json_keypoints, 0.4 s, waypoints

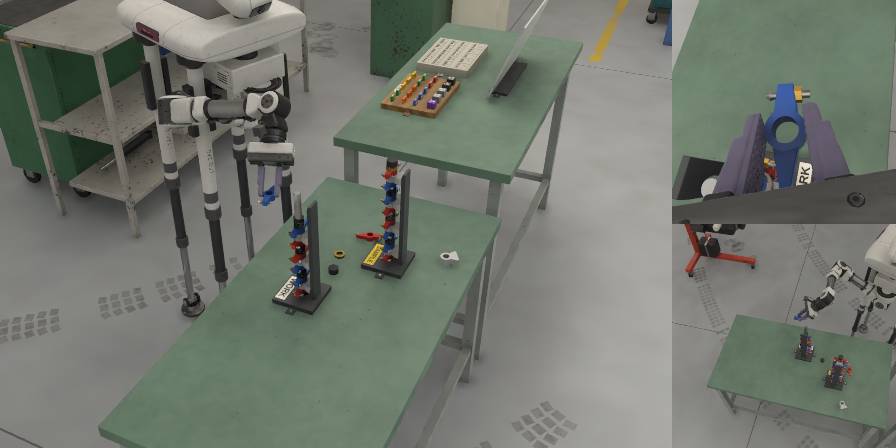R 724 -344 364, 48 -52 -70, -73 -68 0, 29. Base. Camera 1991 -1237 1354, -61 54 -58, 67 74 -2
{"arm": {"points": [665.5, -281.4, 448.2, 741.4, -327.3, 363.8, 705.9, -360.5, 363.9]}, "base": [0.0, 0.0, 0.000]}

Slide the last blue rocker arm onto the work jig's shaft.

{"arm": {"points": [684.5, -216.5, 464.8, 738.7, -282.6, 380.0, 721.9, -293.4, 380.0]}, "base": [-0.1, -0.1, 0.000]}
